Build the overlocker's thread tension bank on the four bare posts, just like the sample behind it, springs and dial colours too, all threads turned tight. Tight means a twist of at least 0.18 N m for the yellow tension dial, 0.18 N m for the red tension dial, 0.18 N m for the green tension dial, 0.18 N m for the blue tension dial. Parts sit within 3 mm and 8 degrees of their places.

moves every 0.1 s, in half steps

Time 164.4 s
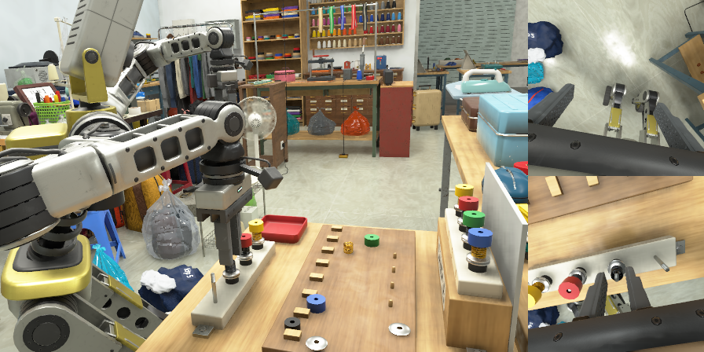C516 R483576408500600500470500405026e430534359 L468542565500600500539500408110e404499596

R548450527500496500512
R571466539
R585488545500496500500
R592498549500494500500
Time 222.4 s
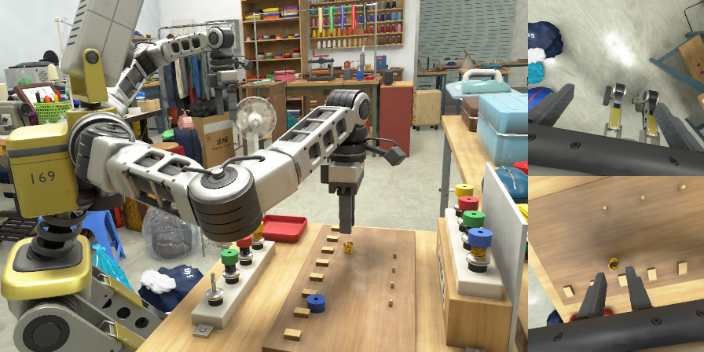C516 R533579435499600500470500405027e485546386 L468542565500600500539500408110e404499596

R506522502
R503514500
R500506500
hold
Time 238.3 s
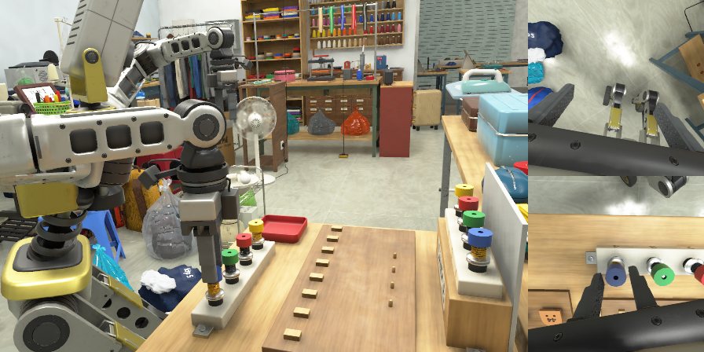C516 R477575392500600500505500600035e411521363 L468542565500600500539500408110e404499596

R500500500498390499500e502524494
R500500500498390499500
R500500500500388500500
R500500500500388500500e504522495
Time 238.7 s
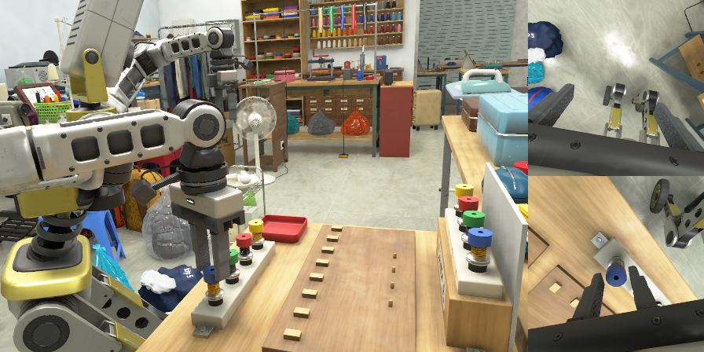C516 R477575392500600500430500571035e412525362 L468542565500600500539500408110e404499596

R500500500500388500500
R500500500500388500500
R500500500499388502500e507518495
R500500500499388502500
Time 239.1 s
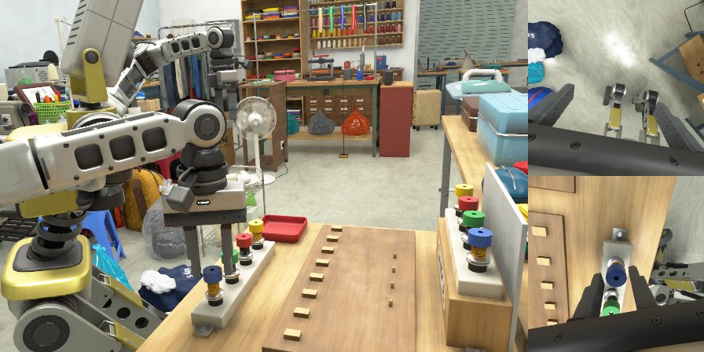C516 R477575392500600500401500485035e413529361 L468542565500600500539500408110e404499596

R500500500500388500500
R500500500500388500500e503518497
R500500500500388500500
R500500500500388500500e497496500
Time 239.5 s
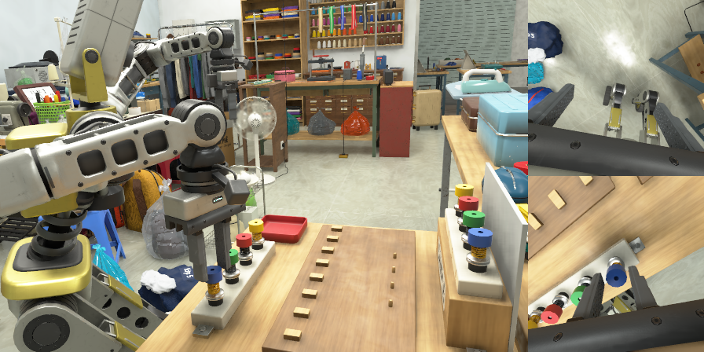C516 R477575392500600500445500416035e414533360 L468542565500600500539500408110e404499596

R500500500500390500500
R500500500500404500465
R500500500500480500500
R498500499500564500500
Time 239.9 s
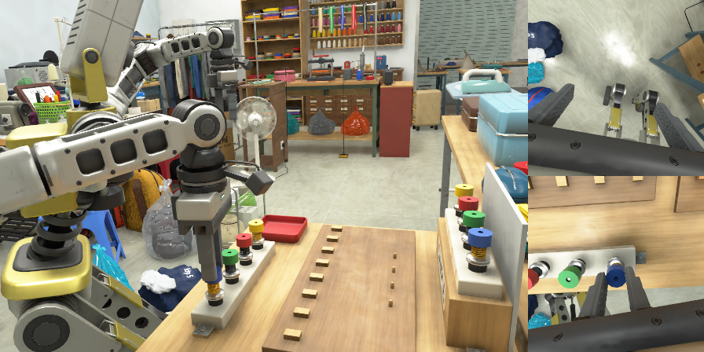C516 R477575392500600500479500402025e413532360 L468542565500600500539500408110e404499596

R500500500500604500500e496488502
R500500500500612500500
R500500500500614500500
R500500500500612500500e497484503
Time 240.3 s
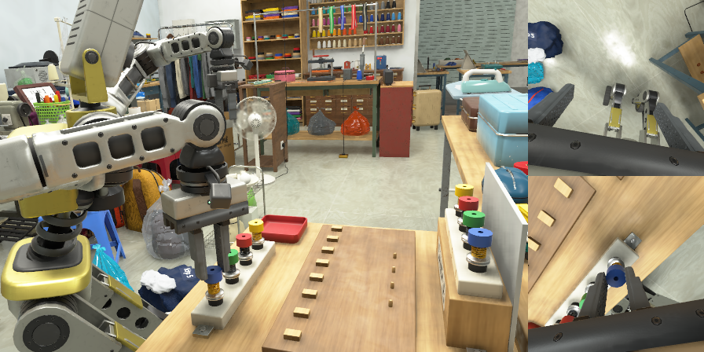C516 R477575392500600500419500441025e412528361 L468542565500600500539500408110e404499596

R500500500500612500500
R500500500500612500500
R500500500500612500500
R502500501500612500500e497482503
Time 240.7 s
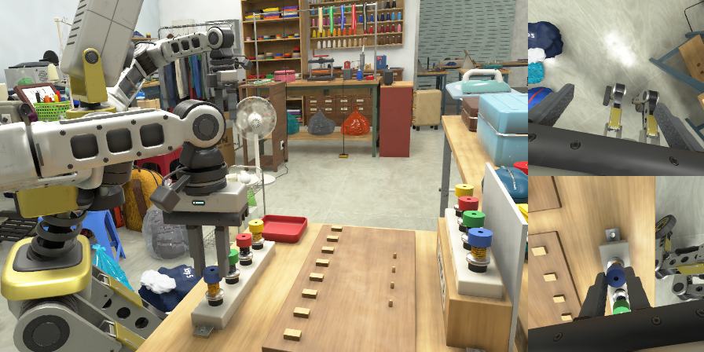C516 R477575392500600500402500521025e411524362 L468542565500600500539500408110e404499596

R502500501500612500500
R502500501500612500500
R502500501500612500500e499482504
R502500501501612498500
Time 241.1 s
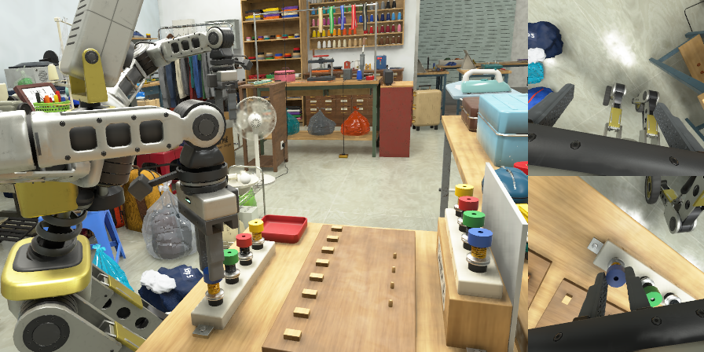C516 R477575392500600499450500586025e411520363 L468542565500600500539500408110e404499596

R503500500501612498500
R503500500500612500500
R503500500500612500500
R503500500501612498500e499476510
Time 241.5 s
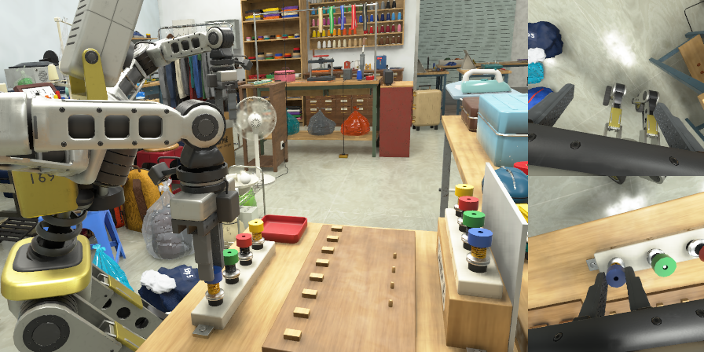C516 R477575392500600500531500595025e411513365 L468542565500600500539500408110e404499596

R503498500501612498500
R501498498500612500500
R501498498500612500500e499478510
R501498498500612500500e499498502
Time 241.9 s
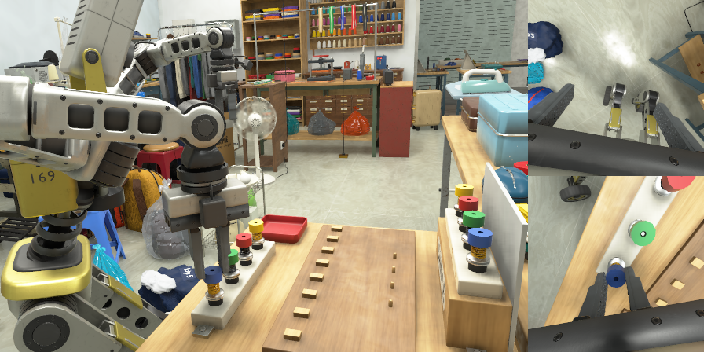C516 R477575392500600500591500541025e411508367 L468542565500600500539500408110e404499596

R501498498498612499500e498502499
R501498498498612499500e500506497
R501498498500612500500
R501498498500604500500e499478510
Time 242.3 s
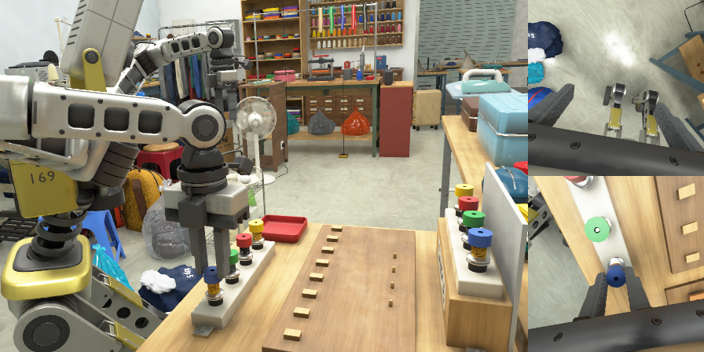C516 R477575392500600500587500451025e411507368 L468542565500600500539500408110e404499596

R500498497500566500500
R500498497500524500500
hold
hold
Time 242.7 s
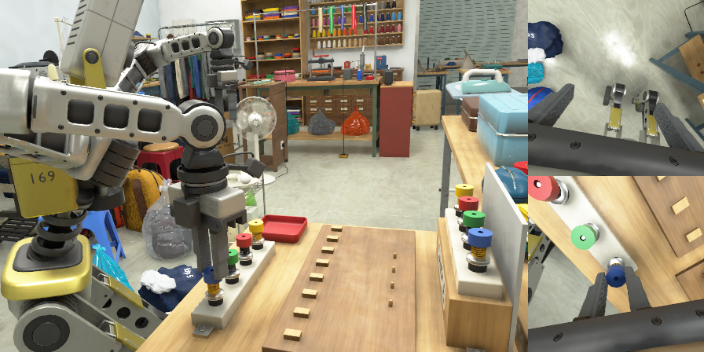C516 R477575392500600500576500435025e411505369 L468542565500600500539500408110e404499596

R500498497498454499510
R500498497498406499500
R500500500500388500500e500536484
R500500503500388500500
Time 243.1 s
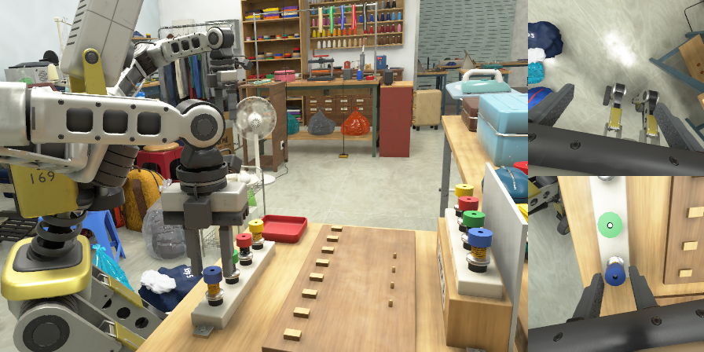C516 R477575392500600500600500494035e410510367 L468542565500600500539500408110e404499596

R499500502500388500500
R500500500500388500500e503530487
R500500500499388502500
R500502500500388500500
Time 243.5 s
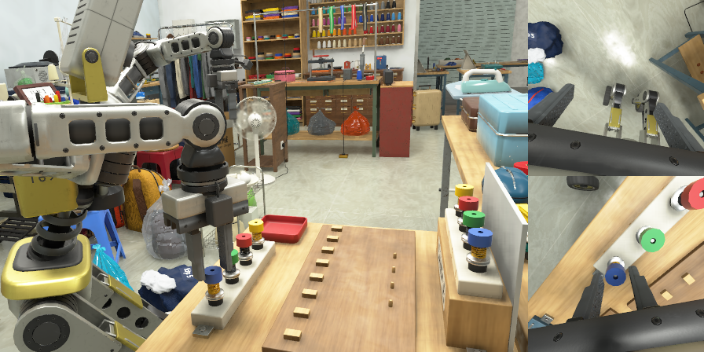C516 R477575392500600500571500570035e411516364 L468542565500600500539500408110e404499596

R500502500500388500500e499526492
R500500500500388500500
R500500500500388500500e504528493
R500500500500388500500
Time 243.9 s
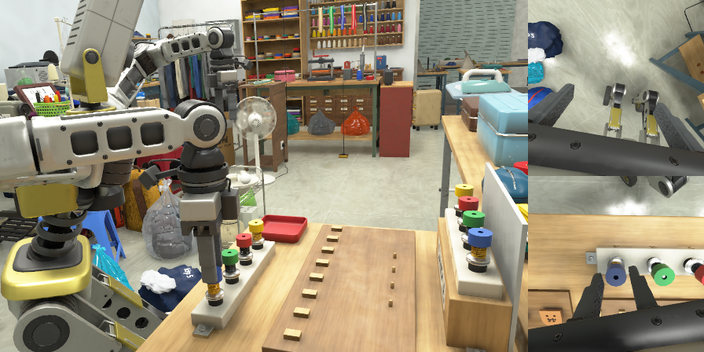C516 R477575392500600500495500600035e411522362 L468542565500600500540500408110e404499596

R500500500500388500500
R500500500500388500500e502522494
R500500500500390500500
R500500500500390500500
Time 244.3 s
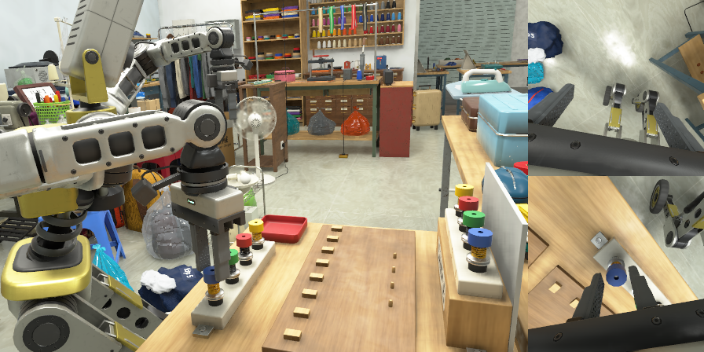C516 R477575392500600500423500564035e412526361 L468542565500600500539500408110e404499596

R500500500500388500500e504520495
R500500500500388500500
R500500500500388500500
R500500500500388500500e503518497
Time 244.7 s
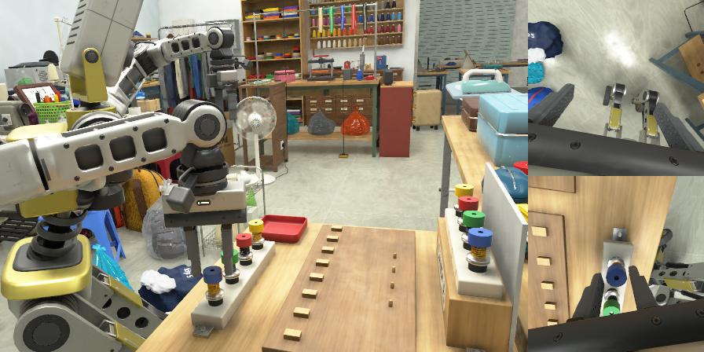C516 R477575392500600500401500485035e413530361 L468542565500600500539500408110e404499596

R500500500500388500500
R500500500500388500500
R500500500500388500500e500500500
R500500500500388500500
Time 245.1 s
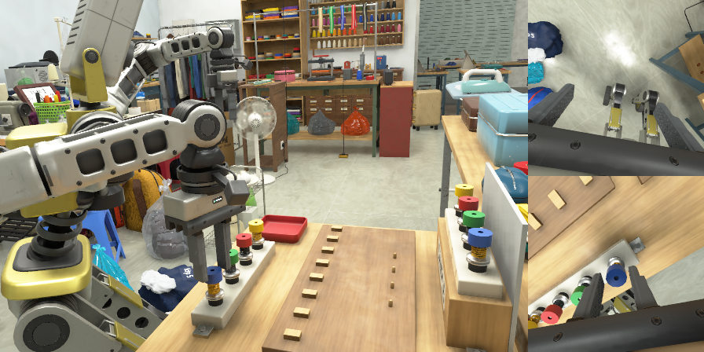C516 R477575392500600500445500416035e413532360 L468542565500600500539500408110e404499596

R500500500500388500500
R500500500500404500465
R500500500500482500500
R500500500500564500500
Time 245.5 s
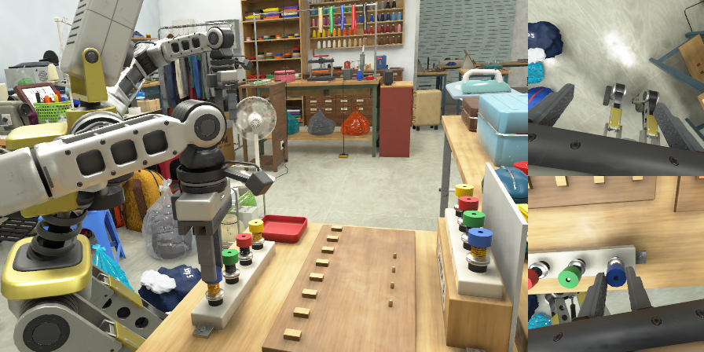C516 R477575392500600500479500402026e414533360 L468542565500600500539500408110e404499596

R500500500500604500500e496488502
R500500500500612500500
R500500500500612500500
R500500500500612500500e497484503
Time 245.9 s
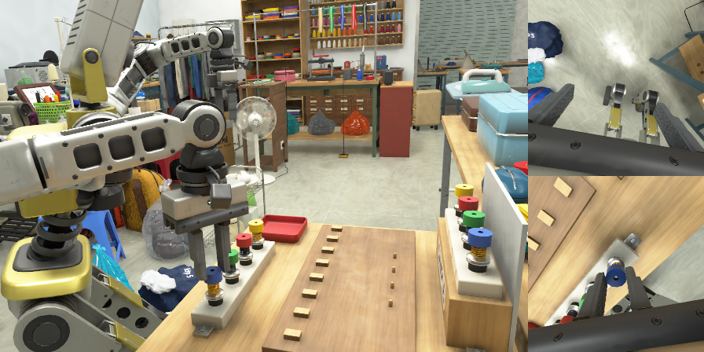C516 R477575392500600500419500441026e413529361 L468542565500600500539500408110e404499596

R500500500500612500500
R500500500500612500500
R500500500500612500500
R500500500500612500500e499484504
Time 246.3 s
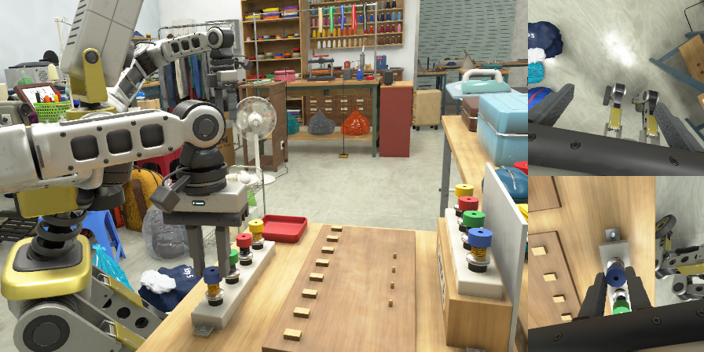C516 R477575392500600500405500531026e412524362 L468542565500600500539500408110e404499596

R502498501500612500500
R502498501500612500500
R502498501500612500500
R503498500500612500500e499480504
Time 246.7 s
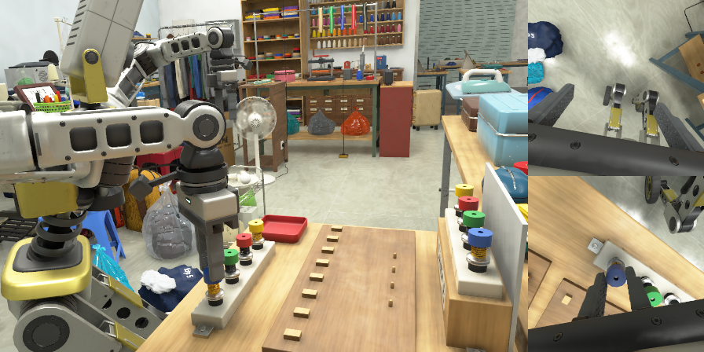C516 R477575392500600500459500591026e411520363 L468542565500600500539500408110e404499596

R503498500501612498500
R503498500501612498500
R503498500500612500500e499476507
R503498500500612500500
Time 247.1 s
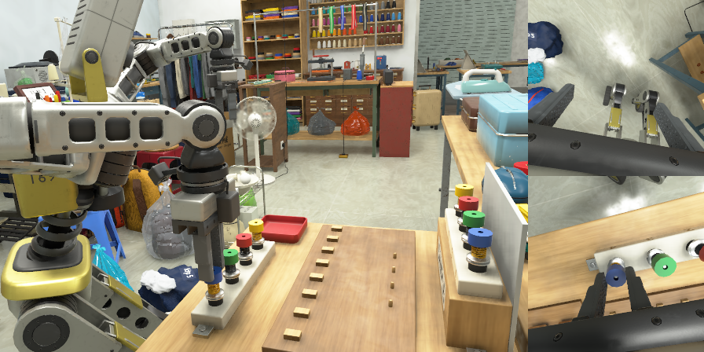C516 R477575392499600500540500592026e411515365 L468542565500600500539500408110e404499596

R501498498498612499500
R501498498498612499500
R501498498498612499500e498472512
R501498498500612500500e499490504
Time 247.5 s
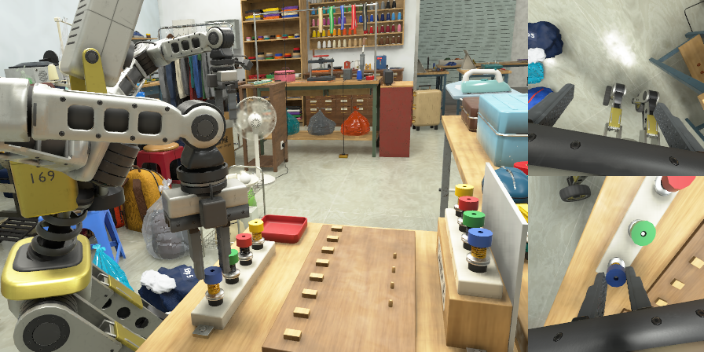C516 R477575392500600500595500532026e410508367 L468542565500600500539500408110e404499596

R501498498500612500500e499498502
R501498498500612500500e498504499
R501498498500612500500e498502499
R501498498500598500510
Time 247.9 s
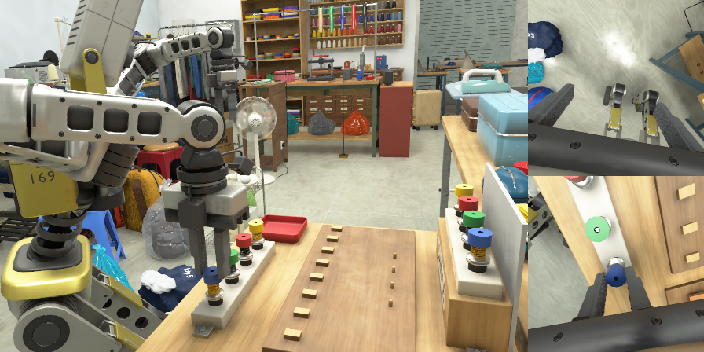C516 R477575392500600500592500460026e410508367 L468542565500600500539500408110e404499596

R501498498500520500508
R501498498500436500500e501522490
R500500500500396500500
R497500500500388500500
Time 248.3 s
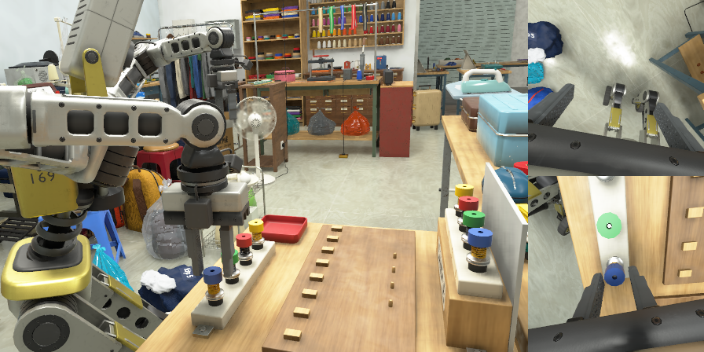C516 R477575392500600500600500494034e410511366 L468542565500600500539500408110e404499596

R497500500500388500500e499530489
R500500500498388499500
R500502500498388499500e503532490
R500502500499388502500
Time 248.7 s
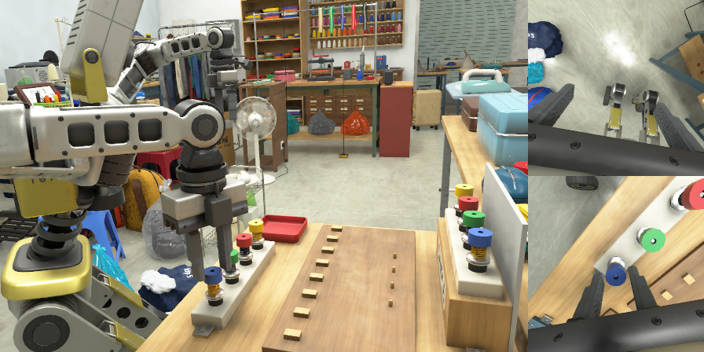C516 R477575392501600500578500562034e410517364 L468542565500600500539500408110e404499596

R500500500499388502500
R500500500500388500500
R500500500500388500500e504528493
R500500500500388500500
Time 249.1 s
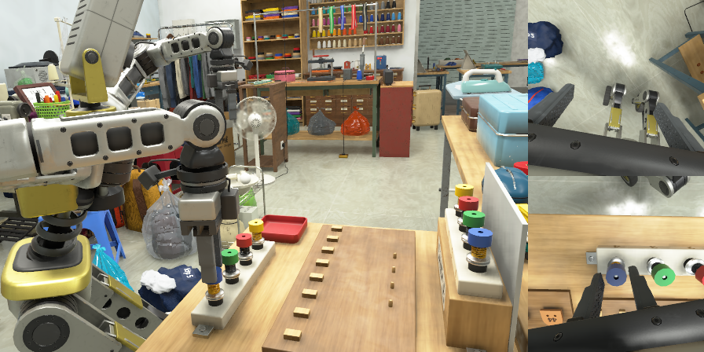C516 R477575392500600500506500600034e412522362 L468542565500600500539500408110e404499596

R500500500500388500500
R500500500500388500500
R500500500500388500500e502524494
R500500500500390500500
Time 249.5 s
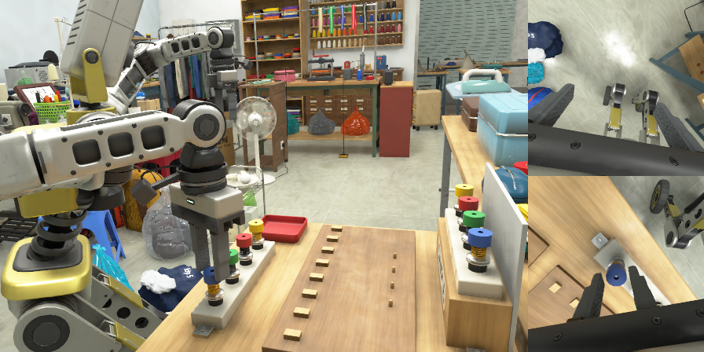C516 R477575392500600500429500571034e412527361 L468542565500600500539500408110e404499596

R500500500500390500500
R500500500500388500500e505522497
R500500500500388500500
R500500500500388500500
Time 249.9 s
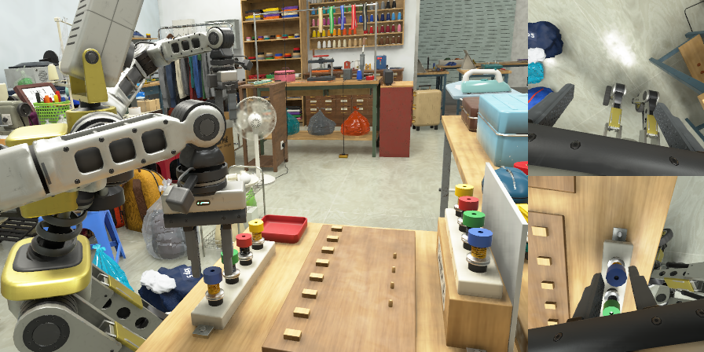C516 R477575392500600500400500496034e413531361 L468542565500600500540500408110e404499596

R500500500500388500500
R500500500500388500500
R500500500500388500500e500498500
R500500500500388500500
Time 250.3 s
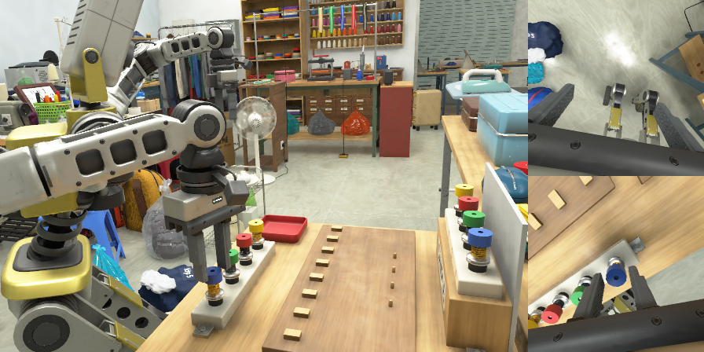C516 R477575392500600500437501423034e413532360 L468542565500600500539500408110e404499596

R500500500498388499500
R500500500498396499500
R500500500499436502500
R500500500499476502500
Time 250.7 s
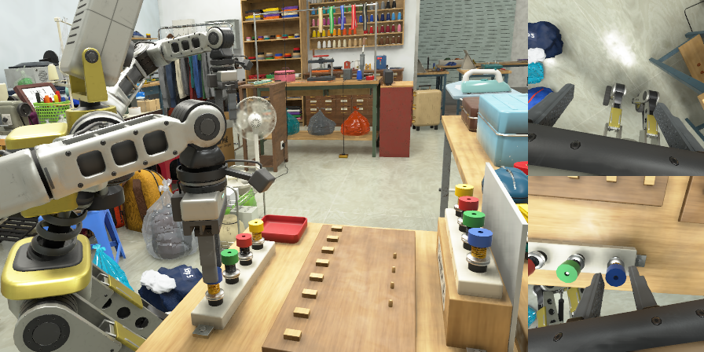C516 R477575392500600500500500400034e414533360 L468542565500600500539500408110e404499596

R500500500500496500500
hold
R500500500500508500465
R500500500500546500500e500500500
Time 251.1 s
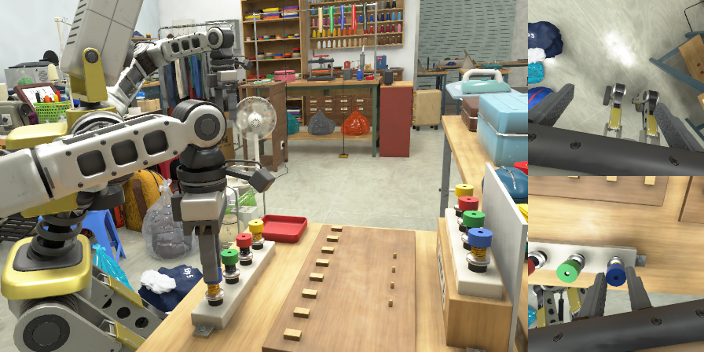C516 R477575392500600500496500400027e414533360 L468542565500600500539500408110e404499596

R500500500500588500500
R500500500500608500500
R500500500500612500500e496486502
R500500500500612500500
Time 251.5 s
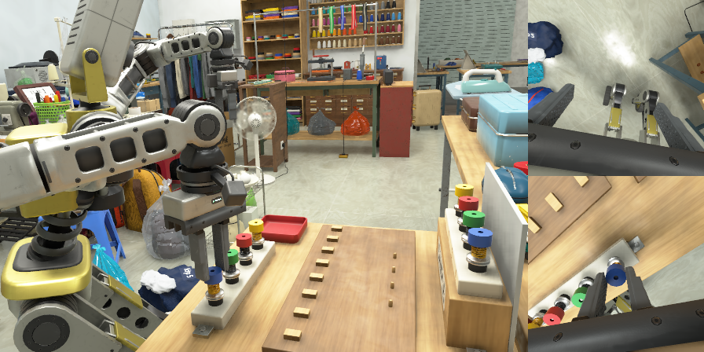C516 R477575392500600500426500433027e413531361 L468542565500600500539500408110e404499596

R500500500500612500500
R500500500500612500500e493484502
R500500500500612500500
R500500500500612500500
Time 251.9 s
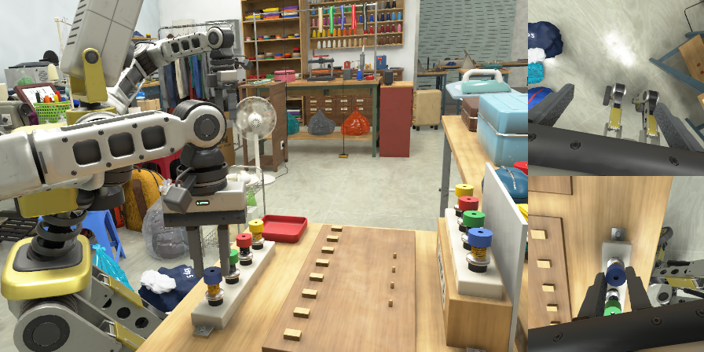C516 R477575392500600500400500499027e412527361 L468542565500600500539500408110e404499596

R500500500500612500500e496480505
R500500500500612500500
R500498500500612500500
R500498500500610500500e496482505
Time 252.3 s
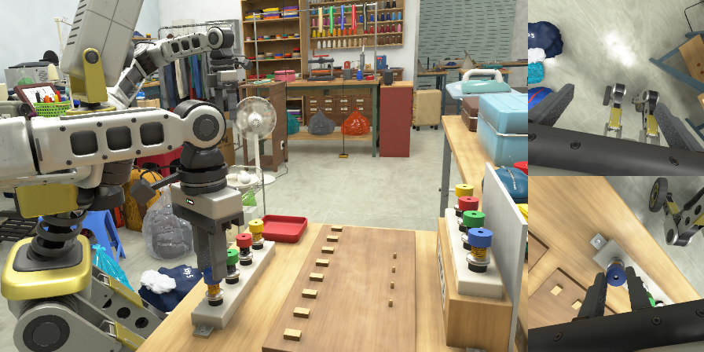C516 R477575392500600500433500574027e411522362 L468542565500600500539500408110e404499596

R501498498500610500500
R501498498500612500500
R501498498500612500500e499478507
R501498498500612500500
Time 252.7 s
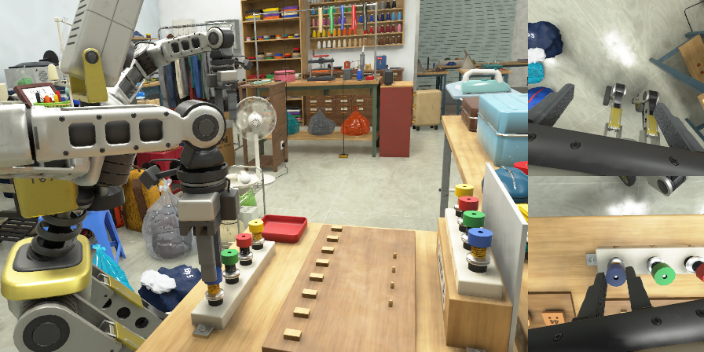C516 R477575392500600500519500598027e411517364 L468542565500600500539500408110e404499596

R501498498500612500500
R501498498500612500500
R501498498500612500500e499474510
R501498498498612499500
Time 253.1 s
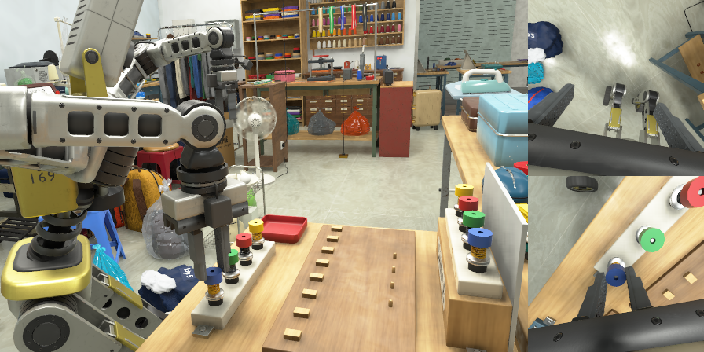C516 R477575392500600500580500560027e410511366 L468542565500600500539500408110e404499596

R501498498498612499500
R501498498500612500500e502492504
R501498498500612500500e500500500
R501498498500612500500
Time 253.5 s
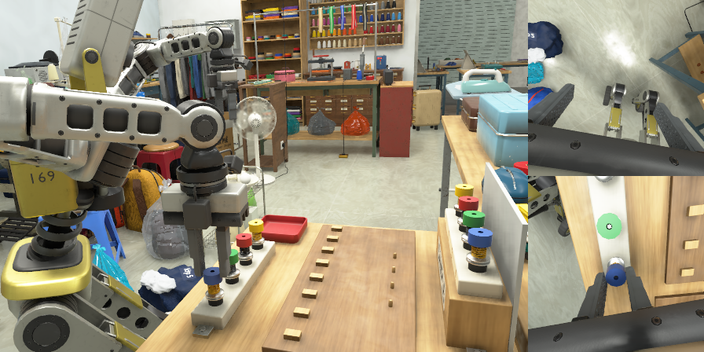C516 R477575392500600500598500481027e410508367 L468542565500600500539500408110e404499596

R501498498500596500510
R501498498500518500508e502498501
R500498500500436500500
R499500502500396500500
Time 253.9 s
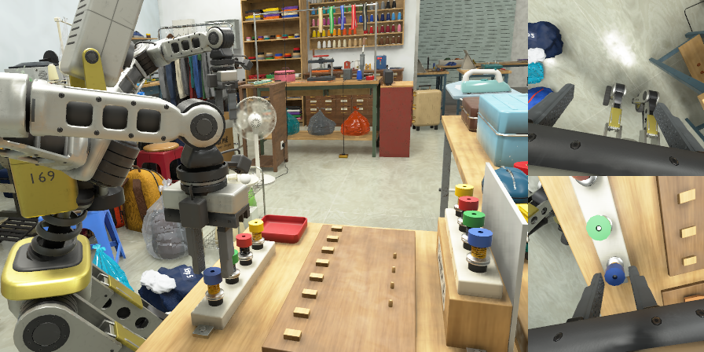C516 R477575392501600500594500465035e410507368 L468542565500600500539500408110e404499596

R499502502499388502500e503534484
R500502500499388502500
R500500500500388500500
R498500499500388500500e499530489
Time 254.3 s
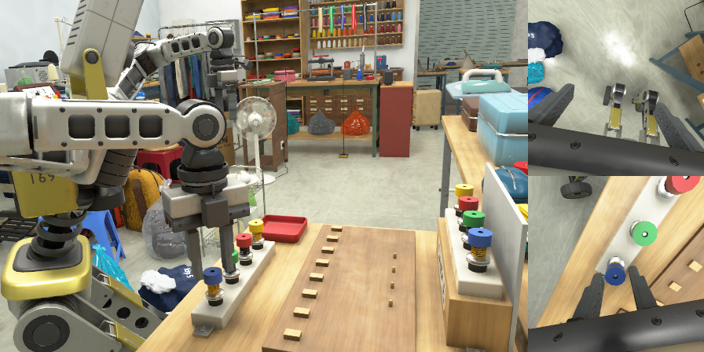C516 R477575392500600500583500555035e411513365 L468542565500600500539500408110e404499596

R500500500500388500500
R500500500500388500500
R500500500500388500500e502526491
R500500500500388500500
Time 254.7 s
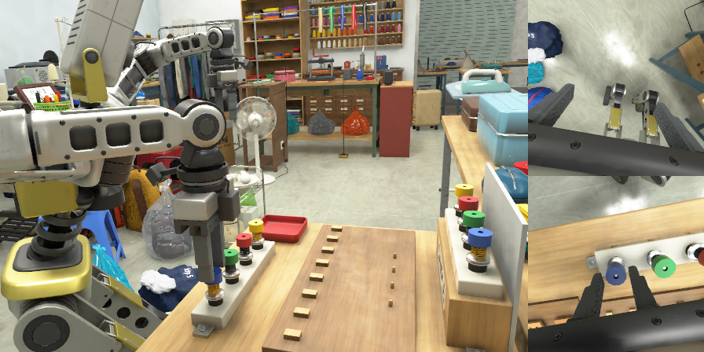C516 R477575392500600500514500599035e411519363 L468542565500600500539500408110e404499596

R500500500500388500500
R500500500500390500500e502522494
R500500500500390500500
R500500500500388500500e505526494
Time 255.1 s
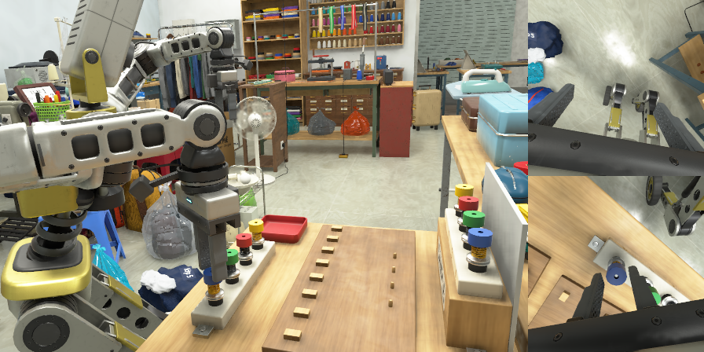C516 R477575392500600500437500577035e412524362 L468542565500600500539500408110e404499596

R500500500500388500500
R500500500500388500500
R500500500500388500500
R500500500500388500500e504524495
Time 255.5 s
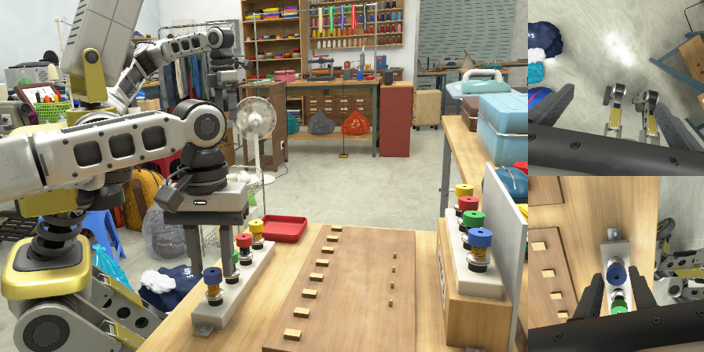C516 R477575392500600500400500504035e413528361 L468542565500600500539500408110e404499596

R500500500500388500500
R500500500500388500500
R500500500500388500500
R500500500500388500500e503518497
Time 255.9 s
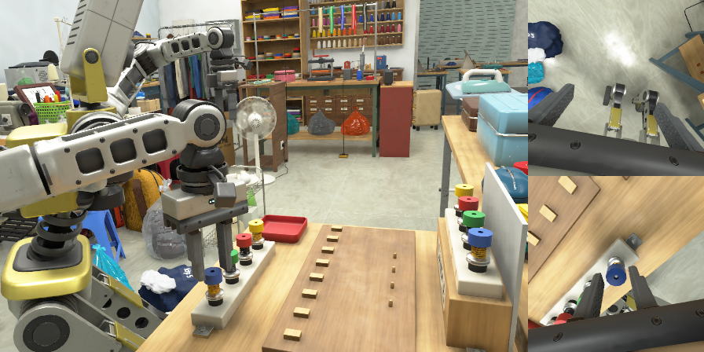C516 R477575392500600500423500436035e413532360 L468542565500600500539500408110e404499596

R500500500500388500500e500500500
R500500500500388500500
R500500500500404500465
R500500500500482500500
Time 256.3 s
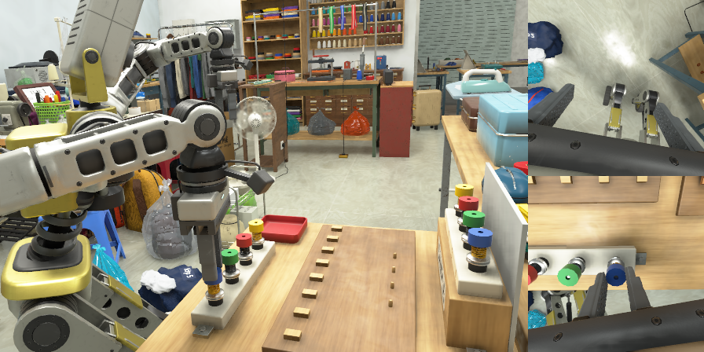C516 R477575392500600500493500400025e413532360 L468542565500600500539500408110e404499596

R500500500500564500500
R500500500500604500500
R500500500500612500500e497484503
R500500500500612500500
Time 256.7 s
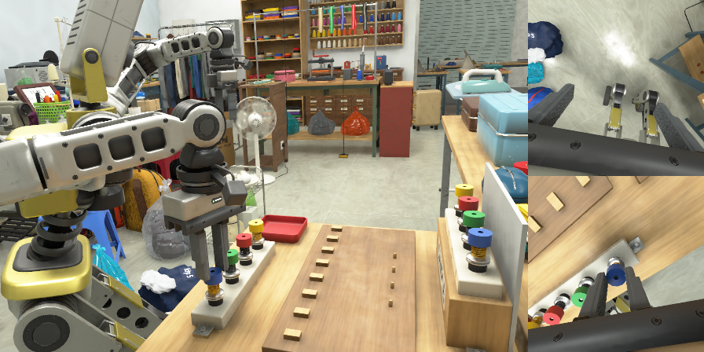C516 R477575392500600500427500432025e413529361 L468542565500600500539500408110e404499596

R500500500500612500500
R500500500500612500500e497484503
R500500500500612500500
R500500500500612500500
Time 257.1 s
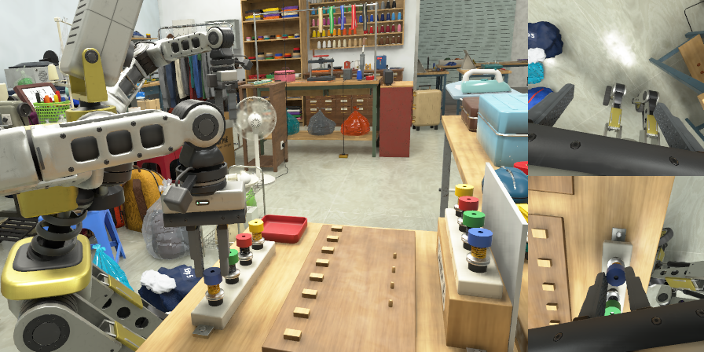C516 R477575392500600500400500508025e412525362 L468542565500600500539500408110e404499596

R502500501500612500500e499482504
R502500501500612500500
R502500501500612500500
R502500501501612498500
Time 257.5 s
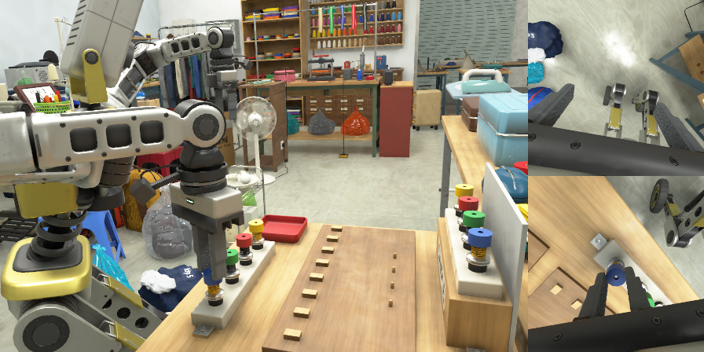C516 R477575392500600499440500580025e411520363 L468542565500600500539500408110e404499596

R502500501501612498500e498480506
R503500500500612500500
R503500500500612500500
R503500500501612498500
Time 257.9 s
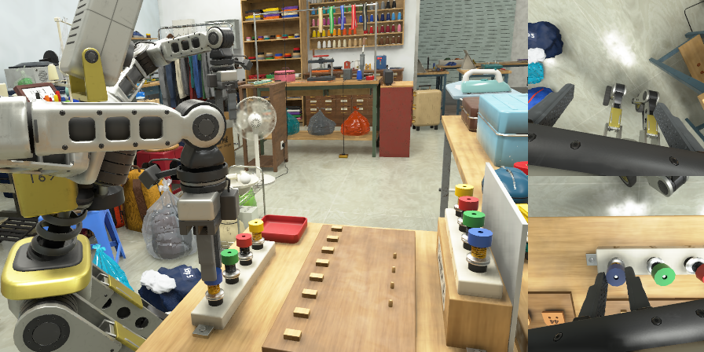C516 R477575392499600500508500600025e411515365 L468542565500600500539500408110e404499596

R503500500501612498500e497476510
R503500500500612500500
R501500498498612499500
R501500498498612499500e498488506
